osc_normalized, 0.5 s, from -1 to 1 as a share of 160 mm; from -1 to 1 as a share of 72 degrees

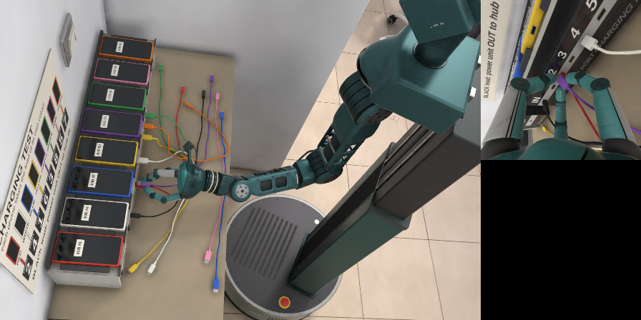R 483 269 72, 86 37 -36, -33 -14 -93, 20, tips 0 -18 152, 16 9 153, -16 9 153. Base. Camera 205 733 1228, 7 -49 -87, -89 -41 17

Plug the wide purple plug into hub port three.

[0.001, 0.000, -0.012, 0.000, 0.000, 0.000, 0.78, 0.000, 0.017, -0.001, -0.018, -0.011, 0.001, 0.020, -0.012, -0.001, 0.000, 0.000, 0.000]
